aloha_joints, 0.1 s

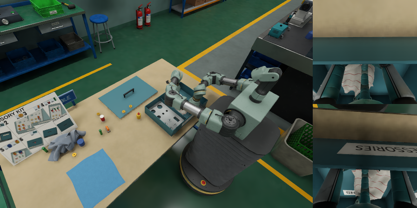R joints 68 6 -82 116 -159 132 174, 352 42 19, 6 0 -100, 45 89 3, 22, tips 0 -14 146, 23 15 146, -13 8 147. L joints 85 13 -95 75 -122 100 -29, 549 40 20, -4 -1 -100, 50 -86 -1, 10, tips 0 6 147, 12 -9 147, -15 -9 147. Torso joints 306. Base. Camera -1 855 1062, 43 -47 -77, -69 -72 5
[1.483, 0.231, -1.661, 1.313, -2.131, 1.750, -0.499, 0.07, 0.000, 0.006, 0.147, 0.012, -0.009, 0.147, -0.015, -0.009, 0.147, 1.192, 0.113, -1.432, 2.028, -2.783, 2.305, 3.029, 0.15, 0.000, -0.014, 0.146, 0.023, 0.015, 0.146, -0.013, 0.008, 0.147, 0.306, 0.000, 0.000, 0.000]

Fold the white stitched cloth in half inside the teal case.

[1.476, 0.231, -1.663, 1.308, -2.132, 1.746, -0.501, 0.14, 0.000, -0.019, 0.129, -0.020, 0.011, 0.121, 0.018, 0.010, 0.122, 1.188, 0.111, -1.441, 2.030, -2.789, 2.306, 3.033, 0.10, 0.000, -0.010, 0.147, 0.020, 0.012, 0.147, -0.008, 0.005, 0.147, 0.305, 0.000, 0.000, 0.000]
